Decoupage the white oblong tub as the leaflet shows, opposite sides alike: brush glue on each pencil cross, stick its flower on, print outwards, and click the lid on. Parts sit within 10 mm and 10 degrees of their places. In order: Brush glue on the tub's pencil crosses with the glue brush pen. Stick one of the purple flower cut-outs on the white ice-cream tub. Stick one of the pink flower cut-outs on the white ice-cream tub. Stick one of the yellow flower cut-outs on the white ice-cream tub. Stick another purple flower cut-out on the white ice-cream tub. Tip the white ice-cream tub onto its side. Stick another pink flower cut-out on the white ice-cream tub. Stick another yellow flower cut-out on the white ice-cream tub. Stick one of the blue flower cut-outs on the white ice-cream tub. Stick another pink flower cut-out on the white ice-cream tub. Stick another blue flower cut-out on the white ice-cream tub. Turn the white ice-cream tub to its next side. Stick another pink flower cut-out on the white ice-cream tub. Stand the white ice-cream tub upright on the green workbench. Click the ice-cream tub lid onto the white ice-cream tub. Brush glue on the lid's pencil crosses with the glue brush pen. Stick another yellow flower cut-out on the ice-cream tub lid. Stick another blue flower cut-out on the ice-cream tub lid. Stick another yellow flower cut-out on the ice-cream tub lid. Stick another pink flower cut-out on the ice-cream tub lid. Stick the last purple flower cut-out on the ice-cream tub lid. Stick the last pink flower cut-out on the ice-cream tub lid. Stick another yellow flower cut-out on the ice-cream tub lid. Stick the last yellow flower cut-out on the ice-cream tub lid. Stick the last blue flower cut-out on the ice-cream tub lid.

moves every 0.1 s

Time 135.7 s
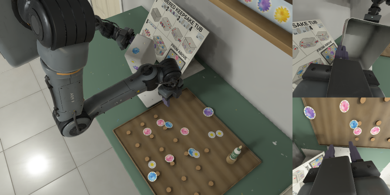C554 R529701393512598513427517434048e445653344 L498687467585501447449528418002e378634497

R531530457493510507500
R530530458493509507500
R523529468495507505500
R513527481496504503500
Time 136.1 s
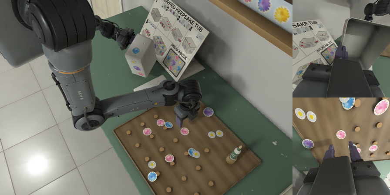C554 R542714374502600502417503444048e456654348 L499687467585501447449528418002e378634497

R505517492
hold
R500500500500500500500
hold
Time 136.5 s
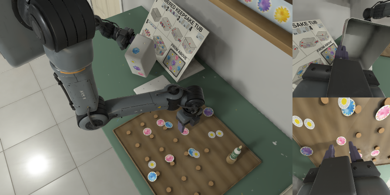C554 R544720371500600500416500446048e458654349 L499687467585501447449528419002e378634497

R498501500
R490509502499501500500
R484518504
R496518501
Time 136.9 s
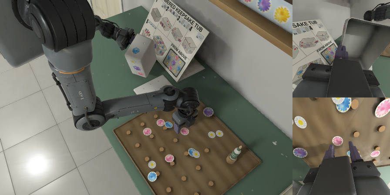C554 R540726372500600499415499447048e456654348 L498687467585501447449528419002e378634497

R513513498501500500500
R515511498
R505512499
R498509499
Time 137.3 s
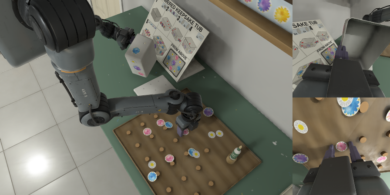C554 R545730371500600500415500447048e459654352 L499687467585501447449528419002e378634497

hold
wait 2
R499502500500500500486
hold
hold
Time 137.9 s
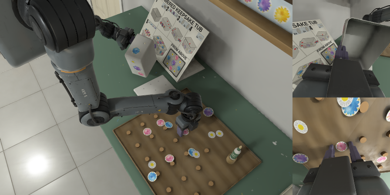C554 R545730371500600500415500447046e459654352 L499687467585501447449528419002e378634497

hold
hold
hold
R499493500
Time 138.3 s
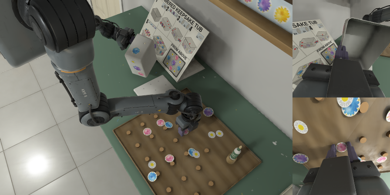C554 R545730371500600500415500447037e459654352 L499687467585501447449528419002e378634497

R498482502500499500500
R495471509501497498500
R491465518503494496500
R484464530505489494500
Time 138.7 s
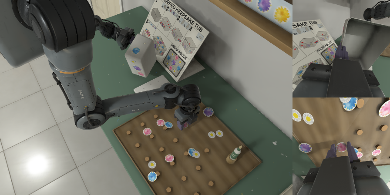C554 R542719375503600502418504443037e455654349 L499687467585501447449528419002e378634497

R479464540506486492500
R476465543506486492500
R477464543507485491500
R477464544507485491500
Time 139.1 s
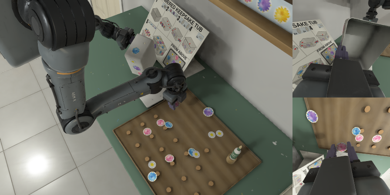C554 R534705391513598511432517429037e445653344 L499687467585501447449528419002e378634497

R476464545507485491500
R477463544508484490500
R477463543508483490500
R475463543505483493500e516501488
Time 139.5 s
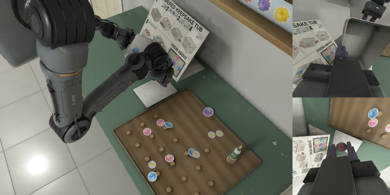C554 R522686413524593528458537417037e444652336 L499687467585501447449528419002e378634497

R474463542502483496500e530504495
R474463541499483499500e534506512
R472463541496483501500e532507531
R472464539493482502500e525505545
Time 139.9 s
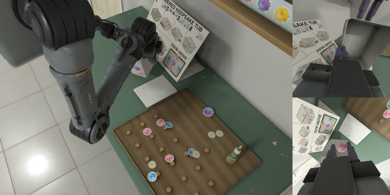C554 R510670431519592533482536409037e460654339 L499687467585500447449528418002e378634497

R473466536493482503500e517502552
R478476532494485503500e509499547
R484487525495488502500
R491495514
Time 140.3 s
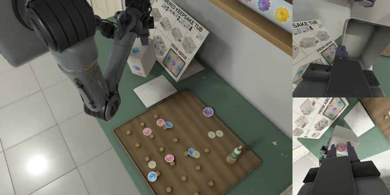C554 R500659445509596527503527404037e465654358 L499687467585501447449528418002e378634497

hold
R500500499500499500500
hold
hold
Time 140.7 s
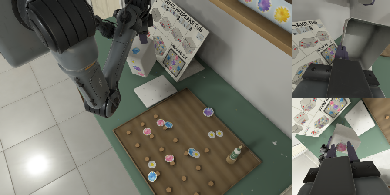C554 R499659446508596527505527404037e465654360 L499687467585501447449528419002e378634497

R502510503
R503519506
R503519506
R502515505
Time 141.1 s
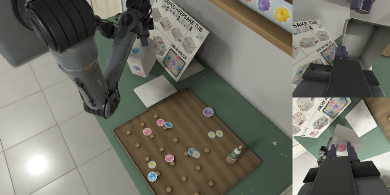C554 R500665448508596527505526404037e465654359 L499687467585501447449528419002e378634497

R502512503
R501509502
R501505501
hold
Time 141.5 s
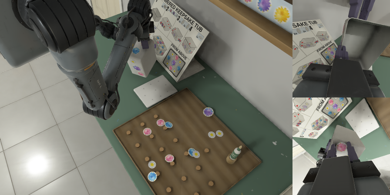C554 R501669449509596527505527404037e464654358 L499687467585501447449528419002e378634497

R500500500
hold
R500500500500500500515
R500500500500500500511
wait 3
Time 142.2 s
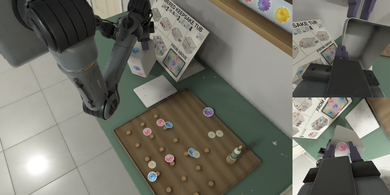C554 R501669449509596527505527404048e464654358 L499687467585501447449528419002e378634497

hold
R500499500
R500497500
R500497497
R499501485
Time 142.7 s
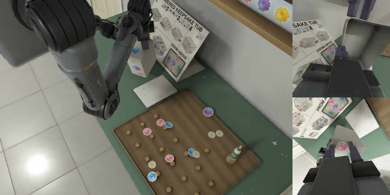C554 R501668448509596527505527404048e464654358 L499687467585501447449528419002e378634497

R499506475
R500509483
R500508496
R501504502
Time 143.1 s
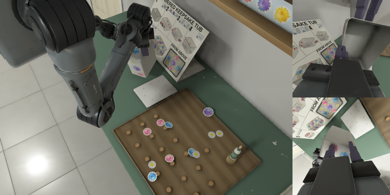C554 R500671441508596527505527404048e461655351 L499687467585501447449528418002e378634497

hold
R500496498
R500491496500503500500
R503490487504516501500
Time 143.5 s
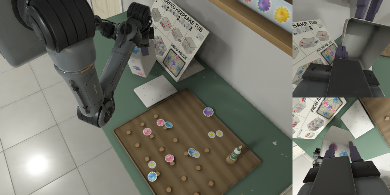C554 R501669441509596527503527404048e461655351 L499687467585501447449528419002e378634497

R507494476507530502500
R512510463509537502500
R517525456510540502500 L500501500499500500500
R519531454510541502500 L500505501493500503500
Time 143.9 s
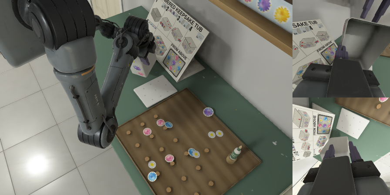C554 R505672428520593531460537416048e466652328 L499687467585501447449528418002e378634497

R520532455510541502500 L501508502486500507500
R520532457509540502500 L501510501484500509500
R520532459508540503500 L501510500484500509500
R518530463503538507500 L500510500484500509500
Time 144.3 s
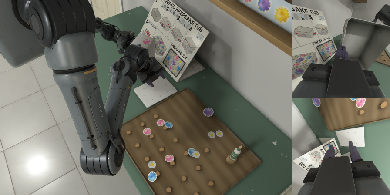C554 R515688406537590525415543469048e474642307 L499692468585499447447502415002e380637494

R514528468499535513500 L499510500484500509500
R513528472498535516500 L498510500485500509500
R512528473497535516500 L499510499484500509500
R514526474496534516500 L500509497484500508500
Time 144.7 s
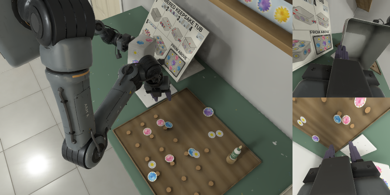C554 R520699394527596508404526513048e459648317 L498696467585498448449477417002e382640490

R513526476497534516500 L500509497484500508500
R510526479497534516500 L498509496484500509500
R509526481497532515500 L496509496484500509500
R508526484498524511500 L498508495484500509500
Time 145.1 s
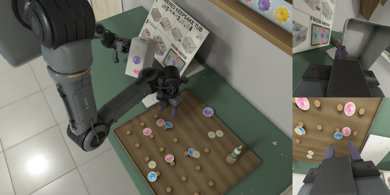C554 R526712383500600494424503565048e459653333 L497700466586496449454447428002e384642486

R505526489499514506500 L498507495486500508500
R501517495499506503500 L497505497491500505500
hold
hold
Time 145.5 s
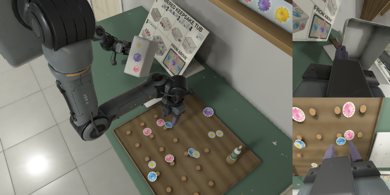C554 R527719380493600494433500574048e458654340 L497702464586496449459434437002e384643483

hold
R499513499498499501500 L499503497493500504500
R498526498497498503500 L497506494486500507500
R498524498 L496506493484500508500
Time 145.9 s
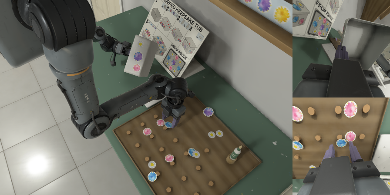C554 R527725379490599491432500573048e458654343 L496704463586495450463426444002e384644482

R499516499 L496506493485500508500
R499509499 L498504496491500505500
hold
hold
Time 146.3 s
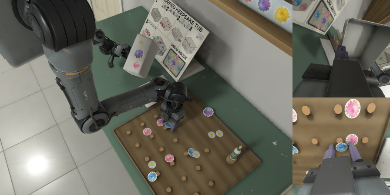C554 R526730379490599491432500573048e457654346 L495705461587495450469416455002e384645480

hold
R500500500499500500486
hold
R501500500500500500500
